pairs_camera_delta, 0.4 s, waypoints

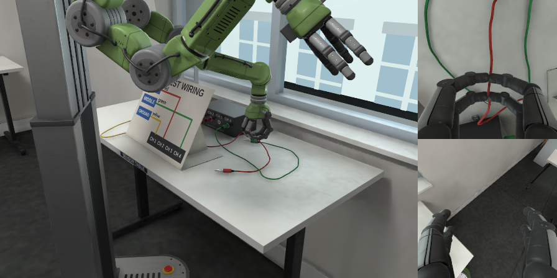R 264 -141 708, 67 74 7, -14 22 -96, 126, tips 18 -74 147, 18 74 147, -18 74 147, -18 -74 147. L 184 0 1438, 0 92 39, -95 13 -29, 0, tips 18 7 130, 18 -4 130, -18 -6 130, -18 8 130. Base. Camera 609, 0 -92 -39

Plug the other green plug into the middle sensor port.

R: position x=+1 y=+0 z=+0 ring ring_x=+0 ring_y=+0 ring_z=+0 | L: position x=-26 y=+42 z=-11 rotation rx=+0.2 ry=-10.0 rz=-3.8 grip=+1 thumb thumb_x=+0 thumb_y=-13 thumb_z=-9 index index_x=+0 index_y=+20 index_z=-14 middle middle_x=+0 middle_y=+20 middle_z=-14 ring ring_x=+0 ring_y=-21 ring_z=-14 | base forward=+0 left=+0 turn_left=+0.0
